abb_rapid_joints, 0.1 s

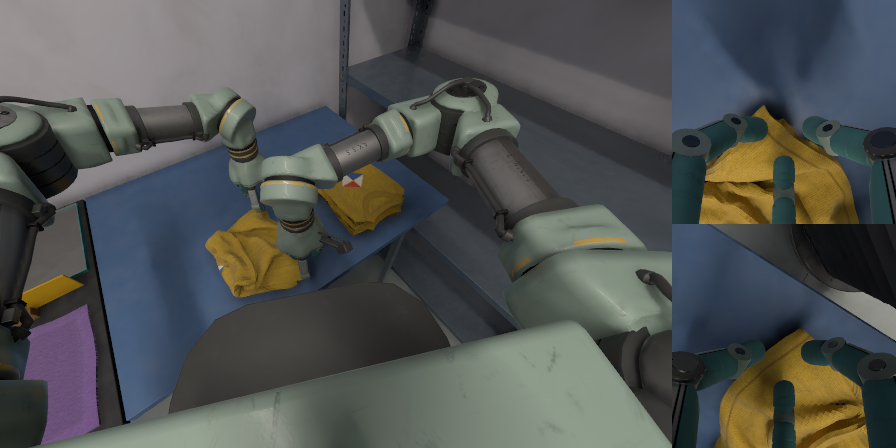R joints 89 13 -99 120 -127 99 142, 358 1 59, 1 0 -100, -42 91 0, 33, tips 0 -25 146, 21 12 146, -21 12 146. L joints 94 19 -108 81 -109 89 -31, 553 92 57, -2 0 -100, 42 -91 -1, 31, tips 0 25 146, 20 -11 145, -20 -11 145. Torso joints 326. Base. Head -12 54. Camera 98 -14 550, 57 -12 -82, -20 -98 0
T_ROB_R: MoveAbsJ [88.6,13.4,-99.1,119.8,-127.3,99.2,141.5], vmax, fine, tool0;
T_ROB_R: g_MoveTo 32.8;
T_ROB_R: Set_thumb [0.0,-25.4,146.3];
T_ROB_R: Set_index [20.6,11.8,145.9];
T_ROB_R: Set_middle [-20.7,12.0,145.9];
T_ROB_L: MoveAbsJ [94.2,19.4,-107.7,81.5,-109.1,89.2,-30.7], vmax, fine, tool0;
T_ROB_L: g_MoveTo 31.0;
T_ROB_L: Set_thumb [0.0,24.7,145.6];
T_ROB_L: Set_index [19.9,-11.5,145.4];
T_ROB_L: Set_middle [-19.8,-11.4,145.4];
Set_torso [325.8];
Set_base [0.0,0.0,0.0];
Set_head [-11.6,54.4];

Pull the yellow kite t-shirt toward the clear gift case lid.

T_ROB_R: MoveAbsJ [86.5,12.6,-100.5,119.8,-129.4,98.4,143.0], vmax, fine, tool0;
T_ROB_R: g_MoveTo 36.8;
T_ROB_R: Set_thumb [0.0,-26.6,146.8];
T_ROB_R: Set_index [22.8,12.9,146.7];
T_ROB_R: Set_middle [-22.9,13.0,146.7];
T_ROB_L: MoveAbsJ [92.4,20.1,-108.0,81.6,-110.2,87.3,-29.6], vmax, fine, tool0;
T_ROB_L: g_MoveTo 37.4;
T_ROB_L: Set_thumb [0.0,26.5,146.3];
T_ROB_L: Set_index [23.3,-13.5,146.5];
T_ROB_L: Set_middle [-23.2,-13.4,146.4];
Set_base [0.0,-0.1,0.0];
Set_head [-11.7,54.4];
